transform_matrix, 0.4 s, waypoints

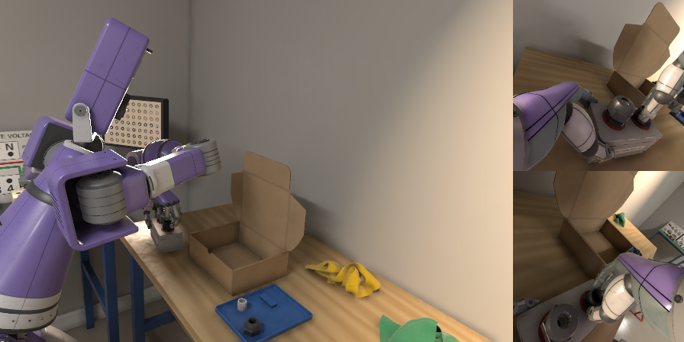R 347 81 92, 0 0 -100, 36 -93 0, 34, tips 15 22 124, 24 71 125, 7 71 125, -10 40 66. L 365 168 45, -17 -82 -54, -98 21 0, 70, tips 15 -5 124, 24 -90 125, 7 -89 125, -10 -43 55. Base. Camera -155 -968 626, 61 74 -29, 78 -62 6
right matrix: 0.934 0.358 0.001 0.347 0.358 -0.934 0.002 0.081 0.002 -0.002 -1.000 0.092; gripper: 0.034; thumb: 0.015 0.022 0.124; index: 0.024 0.071 0.125; middle: 0.007 0.071 0.125; ring: -0.010 0.040 0.066
left matrix: -0.115 -0.978 -0.172 0.365 -0.529 0.207 -0.823 0.168 0.841 -0.004 -0.541 0.045; gripper: 0.070; thumb: 0.015 -0.005 0.124; index: 0.024 -0.090 0.125; middle: 0.007 -0.089 0.125; ring: -0.010 -0.043 0.055
base: 0.000 0.000 0.000

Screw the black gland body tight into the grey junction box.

right matrix: 0.329 0.944 -0.003 0.347 0.944 -0.329 0.001 0.081 0.000 -0.003 -1.000 0.092; gripper: 0.023; thumb: 0.015 0.026 0.124; index: 0.024 0.064 0.125; middle: 0.007 0.066 0.125; ring: -0.010 0.041 0.066
left matrix: -0.115 -0.978 -0.172 0.365 -0.529 0.207 -0.823 0.168 0.841 -0.003 -0.542 0.045; gripper: 0.056; thumb: 0.018 -0.036 0.120; index: 0.023 -0.074 0.125; middle: 0.006 -0.073 0.123
